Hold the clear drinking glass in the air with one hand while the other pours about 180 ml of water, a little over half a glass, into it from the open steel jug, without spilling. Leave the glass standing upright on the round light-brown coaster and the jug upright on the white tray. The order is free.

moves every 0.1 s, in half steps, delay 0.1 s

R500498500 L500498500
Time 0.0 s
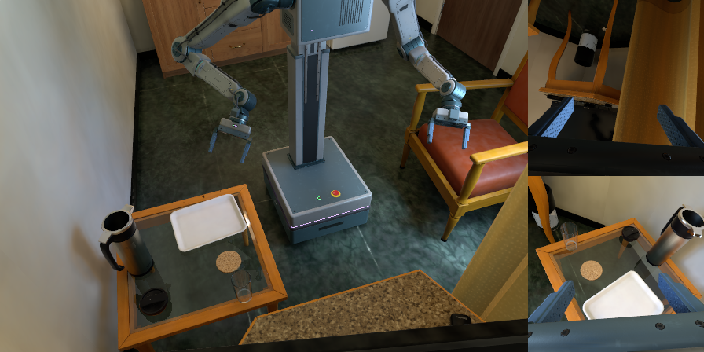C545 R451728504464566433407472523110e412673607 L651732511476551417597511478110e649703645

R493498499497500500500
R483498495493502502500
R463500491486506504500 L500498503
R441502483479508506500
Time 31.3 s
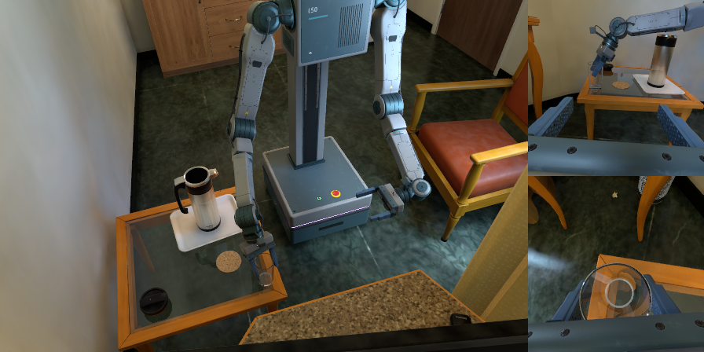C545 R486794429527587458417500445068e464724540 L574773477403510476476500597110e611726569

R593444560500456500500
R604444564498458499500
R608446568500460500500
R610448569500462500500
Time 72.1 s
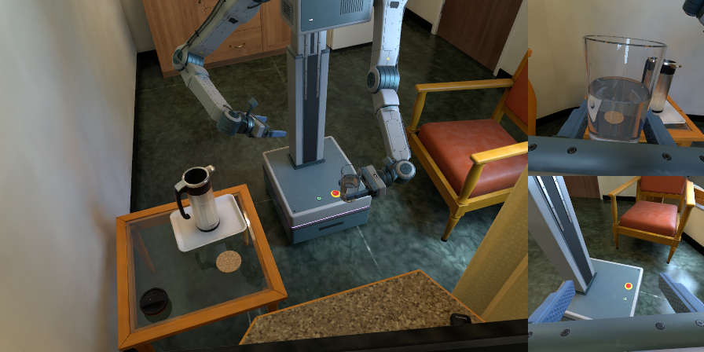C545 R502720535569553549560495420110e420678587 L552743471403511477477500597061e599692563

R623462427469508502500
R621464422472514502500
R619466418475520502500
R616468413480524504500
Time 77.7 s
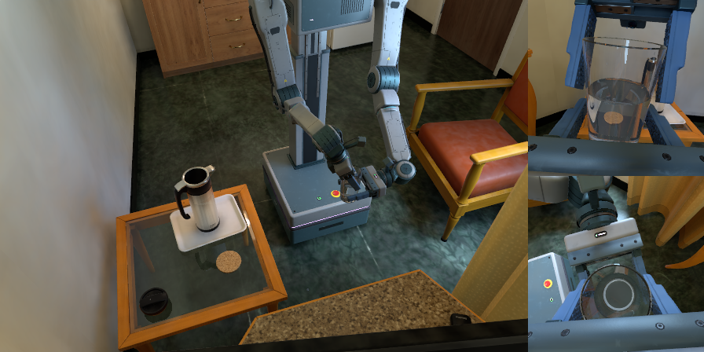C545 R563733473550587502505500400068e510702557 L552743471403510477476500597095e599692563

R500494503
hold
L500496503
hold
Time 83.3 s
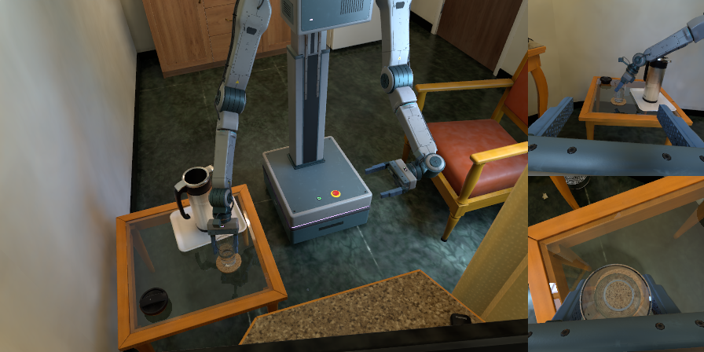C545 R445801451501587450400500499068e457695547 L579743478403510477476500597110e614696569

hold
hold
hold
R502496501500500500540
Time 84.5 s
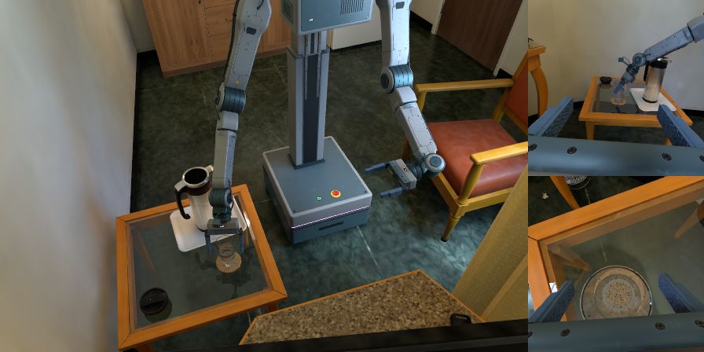C545 R445800451501587450400501499110e457695547 L579743478403510477476500597110e614696569

R501470520
R502454525
R501440535
R501428541
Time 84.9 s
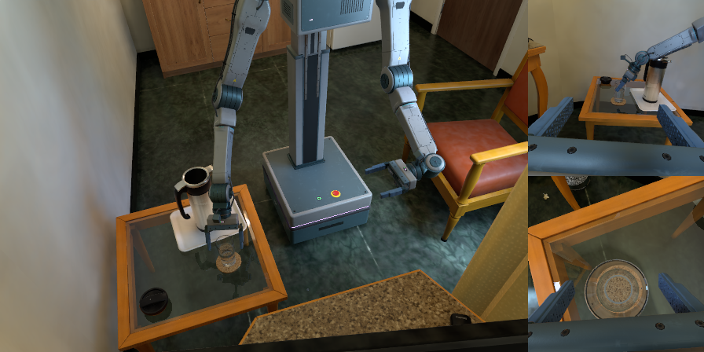C545 R445795455500587450400500499110e452696557 L579743478403510477477500597110e614696569

R500418543
R501414541
R501416538
R502424534
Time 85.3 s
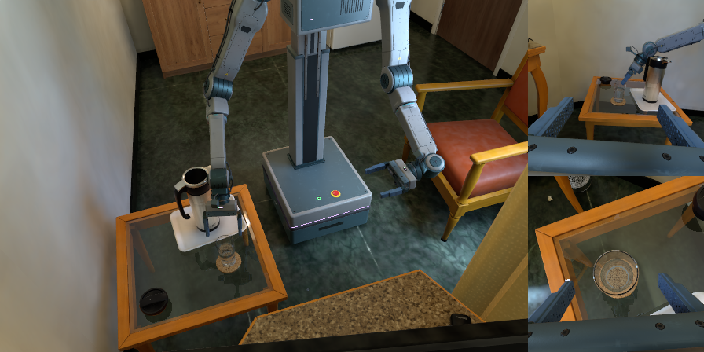C545 R445782461500587450400500499110e441693570 L579743478403510477477500597110e614696569

R503440527
R503456518
hold
R500486506
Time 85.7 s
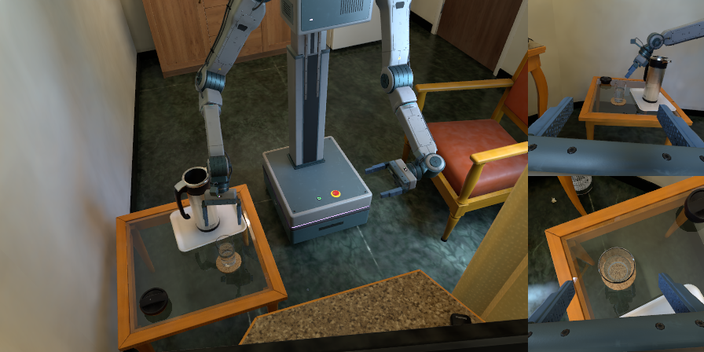C545 R445774465500587450400500499110e435690575 L579743478403510477476500597110e614696569

hold
R500496503
hold
hold
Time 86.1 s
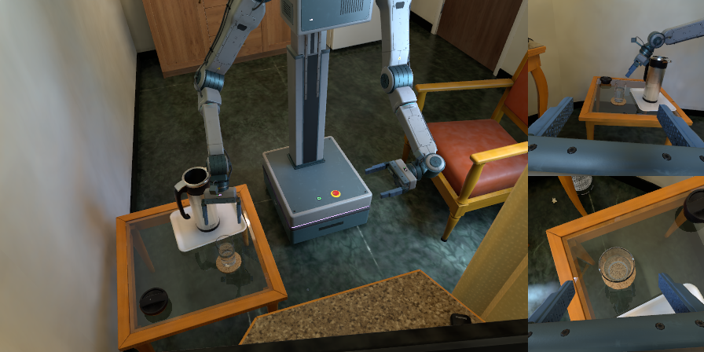C545 R445773465500587450400500499110e435689575 L579743478403510477476500597110e614696569

hold
hold
hold
hold
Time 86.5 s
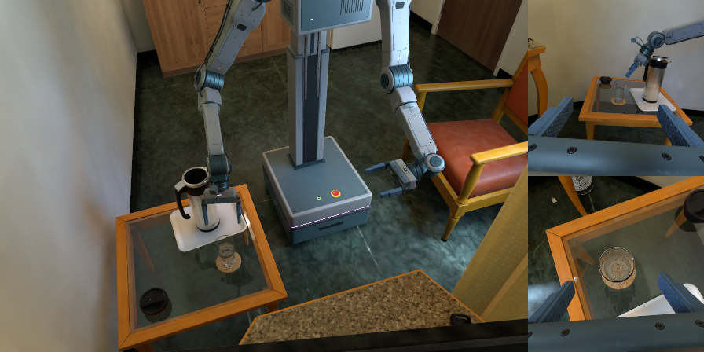C545 R445774465500587450400500499110e435689575 L579743478403510477476500597110e614696569

hold
hold
hold
hold
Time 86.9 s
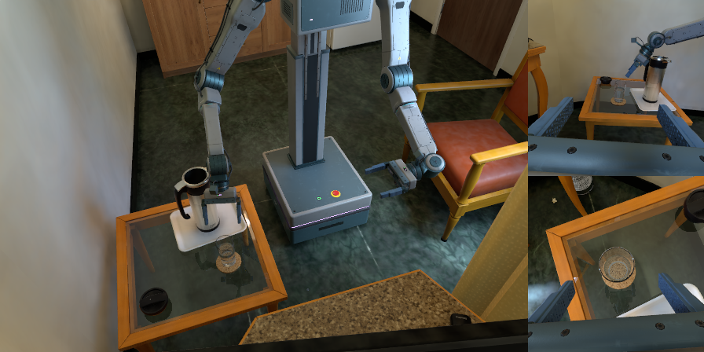C545 R445774465500587450400500499110e435689575 L579743478403510477476500597110e614696569

hold
hold
hold
hold
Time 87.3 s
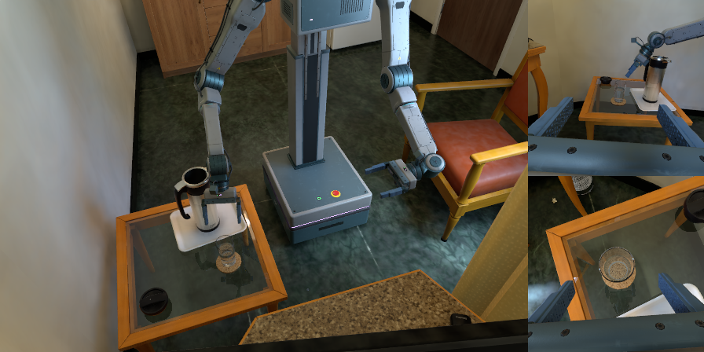C545 R445774465500587450400500499110e435689575 L579743478403510477476500597110e614696569

done
